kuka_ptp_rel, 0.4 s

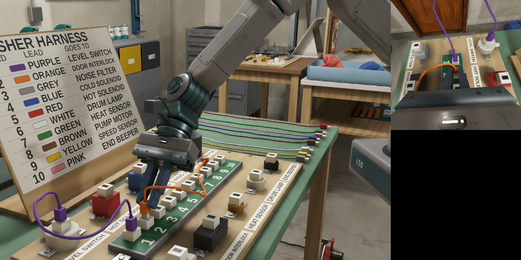R joints -9 45 -5 93 77 38 66, 695 192 71, 37 60 -72, 85 -53 0, 13. Torso joints 524. Base. Camera 672 871 417, -9 -95 -30, -100 9 0

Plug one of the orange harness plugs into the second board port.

PTP_REL {A1 -0.39, A2 0.70, A3 -0.35, A4 -0.65, A5 -0.75, A6 -0.07, A7 1.01}
GRIP(0.0)
